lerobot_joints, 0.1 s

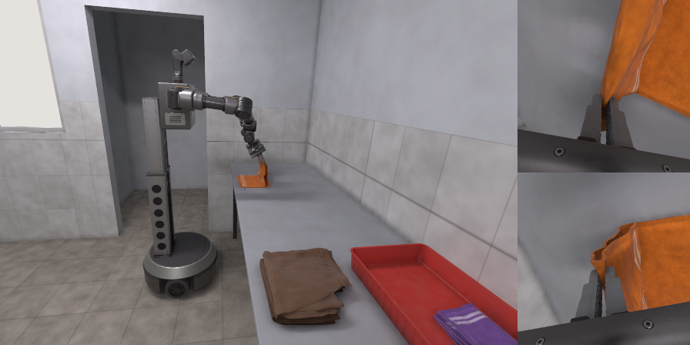R joints 87 10 -121 89 -52 -32 77, 614 -100 182, 51 0 -86, -86 0 -51, 6. L joints 87 10 -121 89 -52 -32 78, 615 100 182, 51 1 -86, -86 0 -51, 7. Torso joints 910. Base. Camera 310 -1749 638, 16 94 -30, 99 -15 4
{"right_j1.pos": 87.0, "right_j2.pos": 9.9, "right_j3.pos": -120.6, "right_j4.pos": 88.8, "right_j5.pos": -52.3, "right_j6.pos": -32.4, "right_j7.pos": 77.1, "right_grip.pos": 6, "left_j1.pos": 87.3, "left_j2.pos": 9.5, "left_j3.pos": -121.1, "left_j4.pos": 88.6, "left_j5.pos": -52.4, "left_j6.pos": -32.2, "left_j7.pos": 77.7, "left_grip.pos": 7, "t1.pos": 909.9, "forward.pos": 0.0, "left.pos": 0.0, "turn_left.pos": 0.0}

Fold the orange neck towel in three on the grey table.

{"right_j1.pos": 85.9, "right_j2.pos": 9.8, "right_j3.pos": -121.3, "right_j4.pos": 91.8, "right_j5.pos": -52.8, "right_j6.pos": -37.6, "right_j7.pos": 79.7, "right_grip.pos": 3, "left_j1.pos": 86.3, "left_j2.pos": 9.7, "left_j3.pos": -121.9, "left_j4.pos": 91.7, "left_j5.pos": -52.7, "left_j6.pos": -37.3, "left_j7.pos": 80.0, "left_grip.pos": 4, "t1.pos": 909.9, "forward.pos": 0.0, "left.pos": 0.0, "turn_left.pos": 0.0}
